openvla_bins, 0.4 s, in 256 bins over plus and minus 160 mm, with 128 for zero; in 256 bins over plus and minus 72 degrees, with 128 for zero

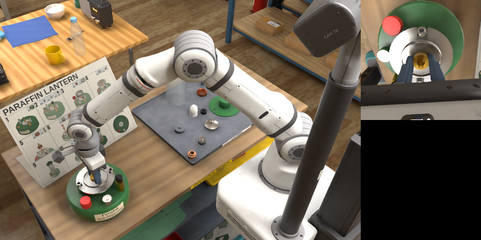R -267 174 1196, 0 72 69, -62 -55 57, 27. Base. Camera 1074, 0 -72 -69

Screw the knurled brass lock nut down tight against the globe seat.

128 128 128 128 152 151 98 128 128 128
